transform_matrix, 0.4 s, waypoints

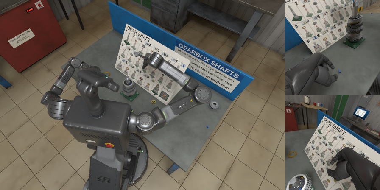R 460 -140 1056, 1 34 -94, 100 0 1, 8, tips 15 31 125, 15 63 125, 7 44 75, -10 40 66, -21 39 60. L 436 218 843, -27 -22 -94, -64 77 0, 9, tips 15 -30 124, 15 -64 125, 6 -43 74, -10 -40 66, -21 -39 60. Base. Camera -265 -270 1924, 50 10 -86, 18 -98 -1
right matrix: -0.003 1.000 0.005 0.460 0.939 0.001 0.343 -0.140 0.343 0.006 -0.939 1.056; gripper: 0.008; thumb: 0.015 0.031 0.125; index: 0.015 0.063 0.125; middle: 0.007 0.044 0.075; ring: -0.010 0.040 0.066; little: -0.021 0.039 0.060
left matrix: -0.721 -0.639 -0.268 0.436 -0.600 0.769 -0.220 0.218 0.347 0.003 -0.938 0.843; gripper: 0.009; thumb: 0.015 -0.030 0.124; index: 0.015 -0.064 0.125; middle: 0.006 -0.043 0.074; ring: -0.010 -0.040 0.066; little: -0.021 -0.039 0.060
base: 0.000 0.000 0.000

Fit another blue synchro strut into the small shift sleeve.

right matrix: -0.003 1.000 0.006 0.460 0.940 0.001 0.342 -0.140 0.342 0.006 -0.940 1.056; thumb: 0.014 0.031 0.125; ring: -0.010 0.040 0.065
left matrix: -0.690 -0.679 -0.251 0.430 -0.638 0.734 -0.232 0.195 0.342 0.000 -0.940 0.806; index: 0.015 -0.065 0.125
